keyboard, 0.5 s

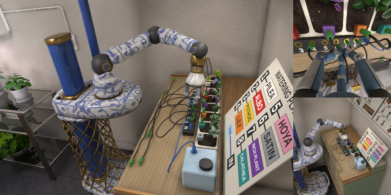R 165 556 878, -15 97 -20, -71 -25 -67, 0, tips 0 -8 146, 6 3 148, -9 3 149. Base. Camera 661, -6 50 87, 99 11 0

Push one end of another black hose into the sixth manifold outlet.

> thumb 0 5 -3 index -6 -4 -5 middle 6 -3 -5
